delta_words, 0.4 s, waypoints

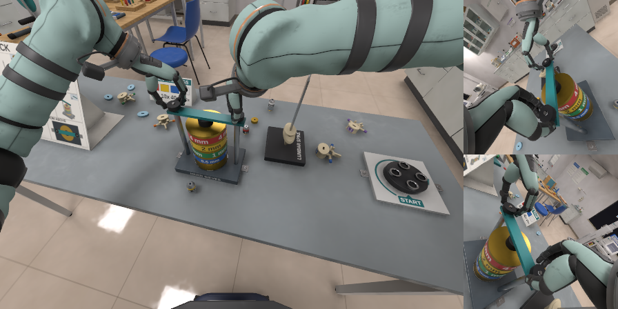R 9 263 322, 0 100 0, -21 0 98, 30, tips 18 23 103, 18 65 105, 3 66 105. L -146 264 369, 0 100 1, -96 1 -29, 24, tips 16 -22 104, 15 -64 106, 3 -54 104. Base. Head 0 36. Camera 478, 0 79 62, 100 0 0

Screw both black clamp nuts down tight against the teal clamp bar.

R right 2 down 2 away 1 cw 1 open 16t494488502i500504499m500503500 L right 2 near 1 cw 1 open 25t497515500i502495499m501484500 B500500500
